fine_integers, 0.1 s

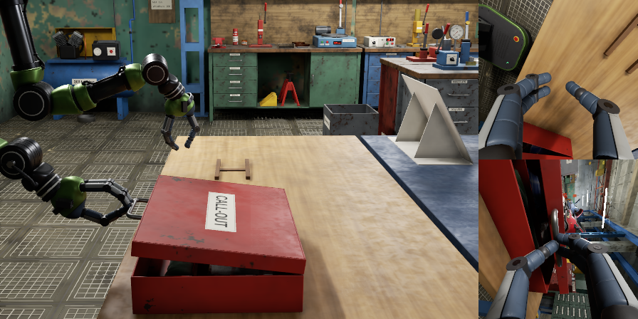R 450 -222 137, 99 0 -15, 15 0 99, 0, tips 0 -8 144, 12 5 145, -12 5 145. L 518 286 143, 0 0 -100, 89 46 0, 22, tips 0 20 145, 12 -19 147, -12 -19 146. Base. Camera 688 -1340 545, 0 96 -27, 100 0 0
45033,-22247,13736,13173,13188,11391,0,0,-786,14444,1151,508,14485,-1151,505,14517,51812,28621,14300,16256,26863,-15,2240,0,2033,14530,1152,-1906,14670,-1151,-1928,14626,0,0,0

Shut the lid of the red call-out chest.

45378,-22271,13412,13137,13163,11404,0,0,-388,14311,1151,351,14455,-1151,413,14506,51893,28623,14247,16263,26875,-13,2270,0,2094,14577,1152,-1943,14607,-1152,-1938,14621,7,11,-2
